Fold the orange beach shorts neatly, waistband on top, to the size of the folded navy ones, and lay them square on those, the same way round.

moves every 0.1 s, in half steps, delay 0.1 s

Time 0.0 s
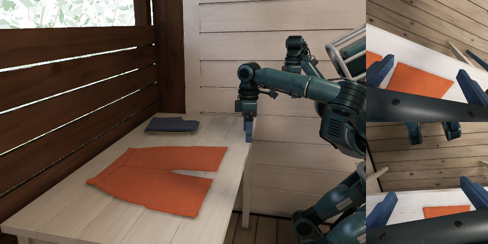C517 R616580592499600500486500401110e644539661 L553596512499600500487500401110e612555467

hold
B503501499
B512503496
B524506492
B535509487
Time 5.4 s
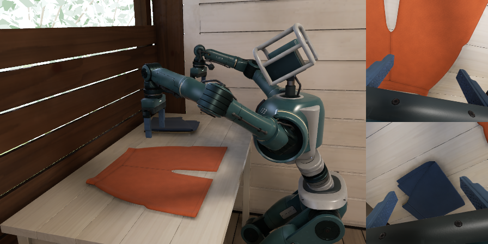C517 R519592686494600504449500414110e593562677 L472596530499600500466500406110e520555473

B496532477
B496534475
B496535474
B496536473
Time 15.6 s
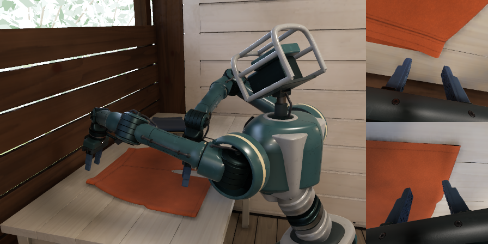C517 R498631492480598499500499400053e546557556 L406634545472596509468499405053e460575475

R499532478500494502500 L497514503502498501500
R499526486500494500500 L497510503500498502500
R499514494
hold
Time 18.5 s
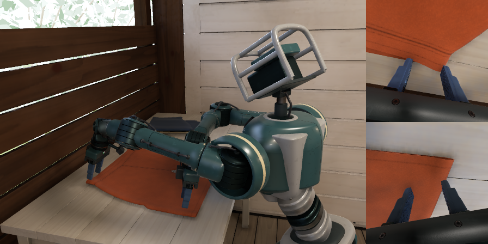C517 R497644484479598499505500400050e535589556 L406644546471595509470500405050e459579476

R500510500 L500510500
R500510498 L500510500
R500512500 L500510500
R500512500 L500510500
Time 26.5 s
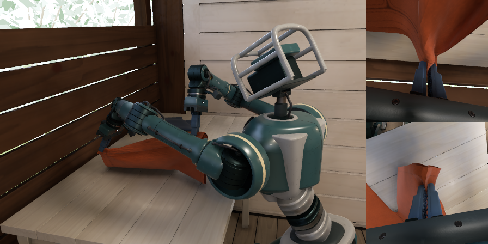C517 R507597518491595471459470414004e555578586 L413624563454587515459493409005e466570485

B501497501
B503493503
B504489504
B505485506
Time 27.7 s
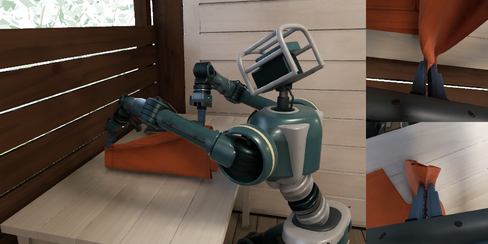C517 R514597537492595470465470412004e557578606 L417624576453587512465493407005e475570500

B514464514
B514463515
B514463515
B514463515
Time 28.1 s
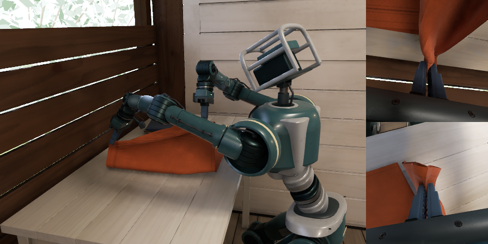C517 R518597548494595470468470410004e558578621 L419624583452587510468494405005e480570511

B514463515
B514463514
B514464513
B513466513
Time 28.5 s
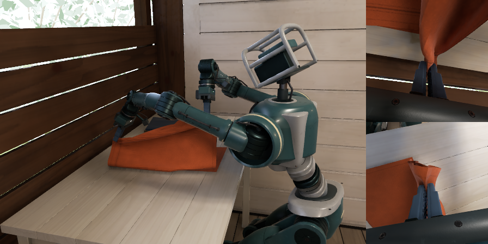C517 R522597564495595470473470409004e559578637 L422624594452587507473493404005e486570523

B512468513
B511470512
B511472511
B510475510
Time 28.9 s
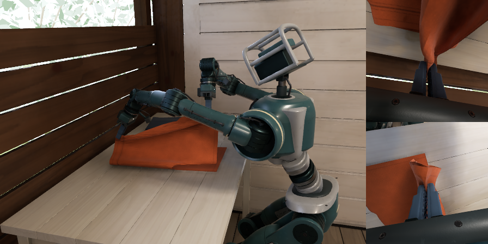C517 R525597575496595470476470408004e558578650 L423624602452587506477493403005e490570534

L496502499 B508478509
B507481507
B506485506
B504488505
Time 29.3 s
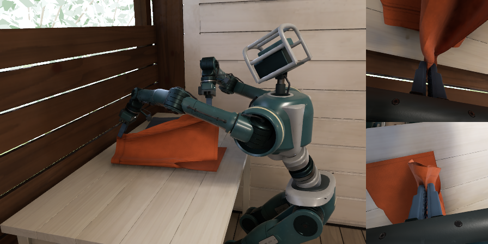C517 R526597583497595469478470407004e558578660 L424624607451587504479493402005e493570542

B503492503
B502496502
hold
hold
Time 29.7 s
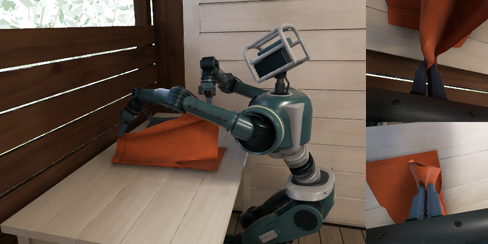C517 R526597586497595469479469407004e557578663 L424624609451587504480493402005e493570545

hold
hold
R500500500500500500500 L500500500500500500500
hold
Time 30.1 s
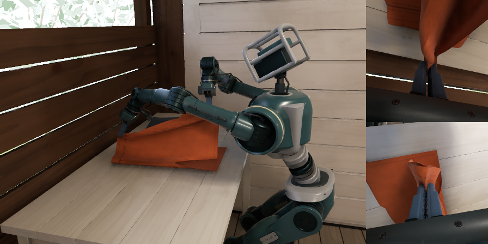C517 R526597586497595469479470407004e557578663 L424624608451587504480493402005e493570544

hold
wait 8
R498498490 L497500497
R494492483498502500500 L498500492500502500500
R490488469496502501500 L497500486
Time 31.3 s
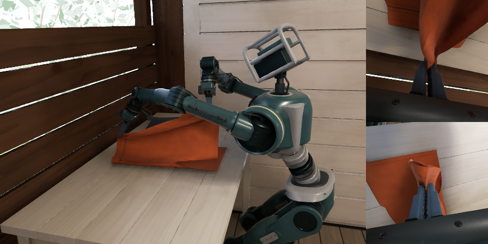C517 R526597585497595469479469407004e557578663 L424624608452587504480493402005e493570544

R488486462497502503500 L496498483499504502500
R485486456497504503500 L497498480499504502500
R484488452495504503500 L497498480498504500500
R486494450495504503500 L497498480498504500500
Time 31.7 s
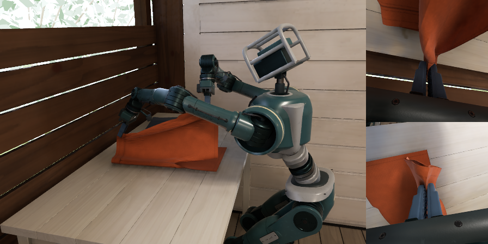C517 R523594578495594467477467408004e555575657 L424623605451587505477493403005e493569540

R486498450495506503500 L497498480498504500500
R486500450495504503500 L499496480498506500500
R484502450495504503500 L497496480498506500500
R486504452497504503500 L498498482498504500500
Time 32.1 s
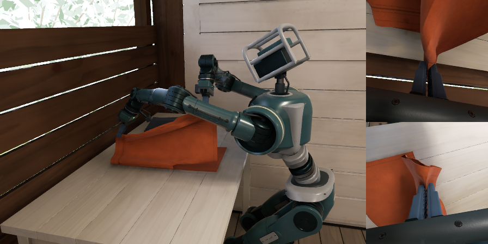C517 R520592567491593464475463411004e552573650 L424623601451587505474491404005e492568535

R487504456497504503500 L500498482498504500500
R491502465497504503500 L501498487
R494502477 L498498492
R497502488498502500500 L499498496
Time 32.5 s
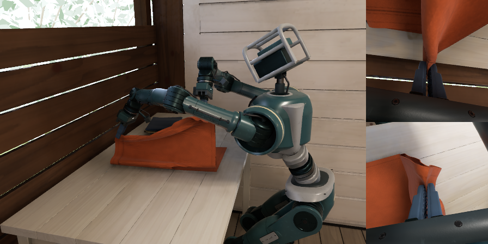C517 R517593558488592462473460412004e550572643 L423622597451587506471490405005e492567531

R499500496498500500500
L500500500
hold
hold
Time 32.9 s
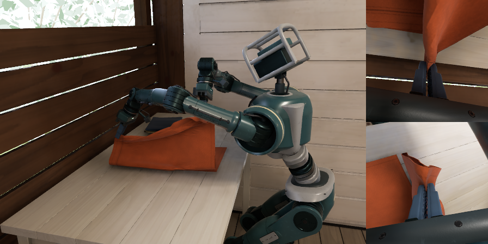C517 R517593556488591461473459413004e550572642 L423622596451587506471490405005e492567531

hold
R500502502
R501508504498502499500 L500502502499502502500
R504514509 L501504506
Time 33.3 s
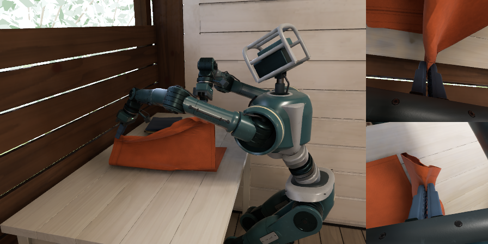C517 R517593557488591461473459413004e549573642 L423622596451587506471490405005e492567531

R506520515498502499500 L502508508497500503500
R506526523496502499500 L500510510494500501500
R508532531494504500500 L501512512494500501500
R511536536494504500500 L504514516495500503500
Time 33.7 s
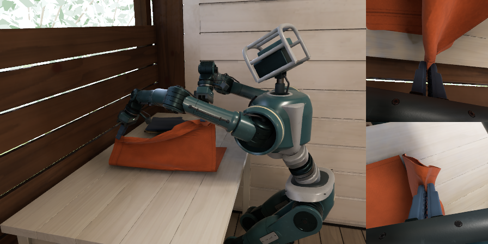C517 R518598560488591459471458414004e550576647 L423624598450587504470487405005e492568533

R514540540494504500500 L506516517493500504500e499514519
R515542544493504498500 L504518517493500504500e497518519
R513542546493506498500 L504518517493500504500
R513540546493506498500 L504518517493500504500
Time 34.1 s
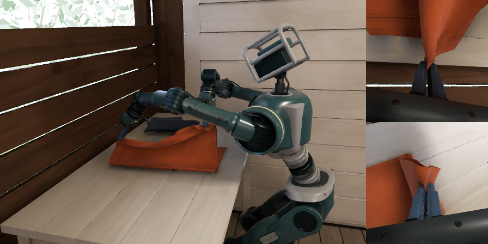C517 R521607569487588455468453417004e553585659 L425627601448585500471482406005e492570538

R515540546495504497500 L504516517493502504500
R513540546494504500500 L504518517493502504500
R513540546494506500500 L504516517493500504500
R516540548493506498500 L505516519493500504500
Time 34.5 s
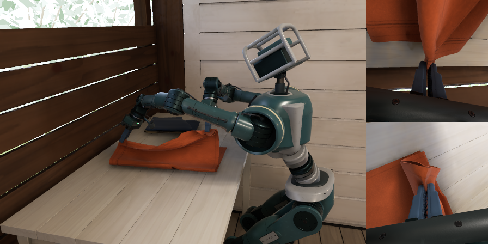C517 R524616579486586451465450421004e560594671 L426631605446584495471476407005e492572543

R516540548493504498500 L505516519493500504500
R514540548493504498500 L506518517493500504500
R514540548494506500500 L504516517493500504500
R516540548494506500500 L505518519493502504500
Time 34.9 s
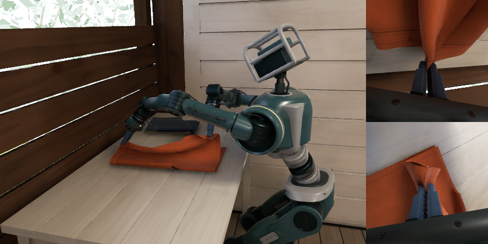C517 R527623588485584448462446425004e570603681 L427634609444582491472471409005e494575550

R516540548493504498500 L504518517493502504500e502524526
R515540546493504498500 L504516517493500504500e503528522
R513538546493506498500 L504518517493500504500
R514538548493506498500 L504518517491500504500
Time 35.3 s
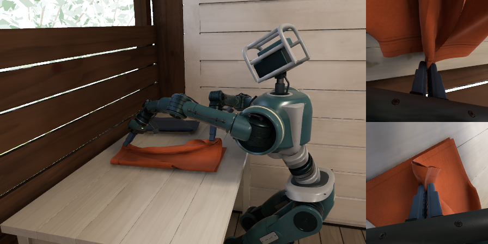C517 R531633600483581444458443430004e582611689 L428639613441580487472465411005e495580555

R515538544494504500500 L504518516493500504500
R514536540494504500500 L504516516495500503500
R511530534494504500500 L503512512495502503500
R509524529496502499500 L502510510494502501500
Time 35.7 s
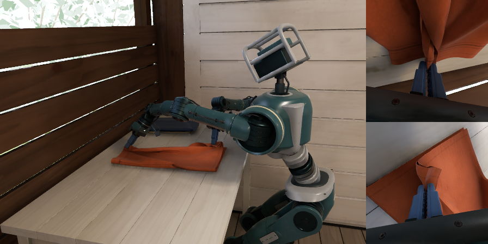C517 R533642610481578440455439434004e596616694 L429643617439578482473459413005e497584562

R507518521498502499500 L501510506496500501500
R505514513498502499500 L501506506
R504508507 L499502502499500502500
hold
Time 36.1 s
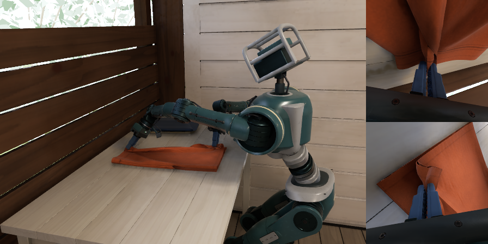C517 R535646615481577439454438437004e603618695 L430645619439577481473457414005e498586565

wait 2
L500500500
R502500500500500500511 L500500500500500500510
R502498501 L498498500
R501496504500500498518 L499498504500500500519
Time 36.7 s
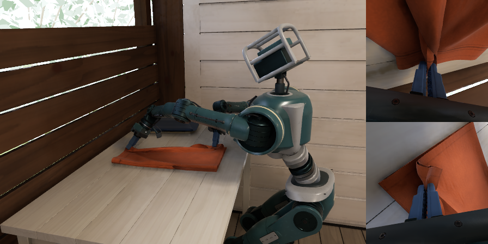C517 R535647615480576439454438437008e603618696 L430645619438576480474456414007e499586565

R501494506 L504496507
R502494508500500500512 L504494509500502500512
R503494514 L503494514
R507494519 L505494519
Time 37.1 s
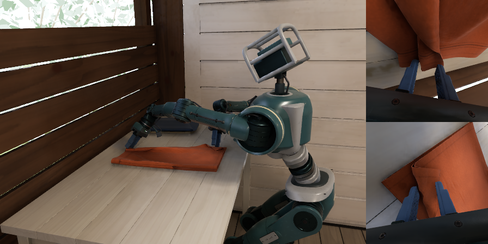C517 R536646616481576438453438437030e604618696 L430644620438576480473456414030e499586566

R510496524502500500500 L508496525504498499500
R513498528506500499500 L511496528510500498500
R514500532510500498500 L512498530514500497500
R516500533511500495500 L512496532514502499500
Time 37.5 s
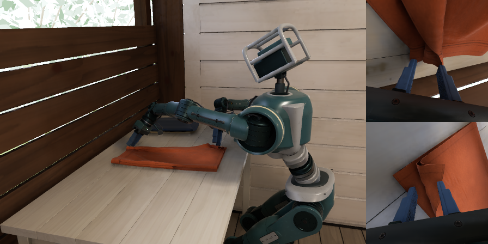C517 R538645621481578440453439436036e608616697 L432643625439577483473459413036e502588570

R517500535513500495500e516478508 L513498534515502501500
R517498537514500497504 L513496534518502500504
R517494537515502494500 L516492533518500498500
R515488537518504489509 L518486531517500496505
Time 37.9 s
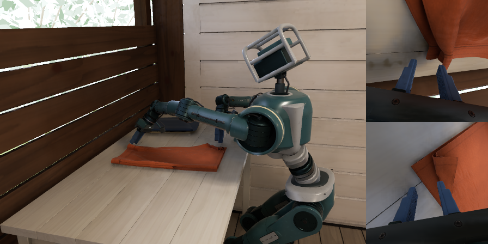C517 R541645628483583447451446431036e612612699 L434642632439579491472468409036e502587570

R511474534521510486500 L521476528517498494500
R504460532523514486505 L525464518517494494505
R494446526525518485500 L531448507516488490500
R484438518525520485500 L533438490515486484500
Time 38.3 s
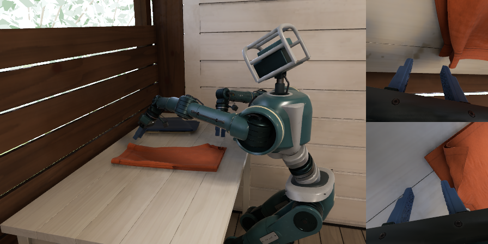C517 R544639637488592463442463427050e610606699 L440637638443582502473484405050e502583569

R474438513523520486500 L533438473516486482500
R467442508523522486500 L532442461516486480500
R468454504522520488500 L528454462510488481500
R473468500517518494500e456452480 L521470468502490485500
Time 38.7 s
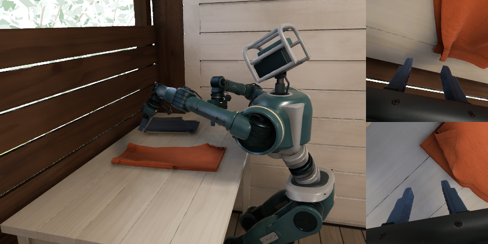C517 R538626640495598482428483433050e596597697 L447623633454588507482498402050e498573559

R484484500509512496500e479464489 L512484481498492492500
R494494500504506499500 L504494493
R498500500
hold
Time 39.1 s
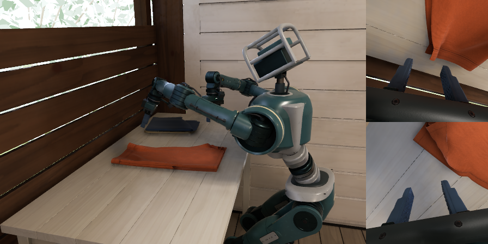C517 R535621640497600490421492439050e590590694 L450619629459591505487500401050e498569555

hold
hold
R500500494500506500500 L497502497500502500500
R499502486500512498496 L492502492500502500495
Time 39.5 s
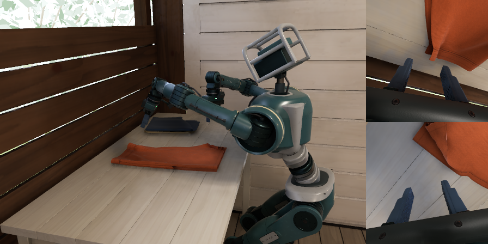C517 R535621640497599490420492440050e590590694 L450619629459591505487500401050e498570555

R498502476501518498500 L486504487500502500500
R496504468502526500496 L484508483500504502495
R497506462502532500500 L481510482500506502500
R497508455501536498496 L479512481500506502495
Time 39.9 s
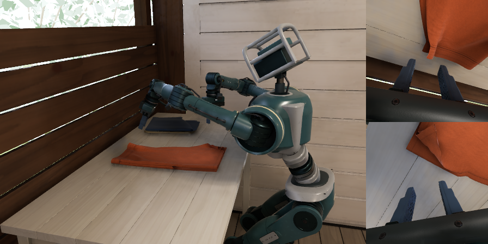C517 R534622634496600492412493454042e586589692 L447620626459591506485500401041e496570552

R495508454503536497500 L478514479
R495510456503538497495 L478514479500504500496
R496514458501538498500 L479514481500506502500
R496516458501538498496 L477516481500506502495
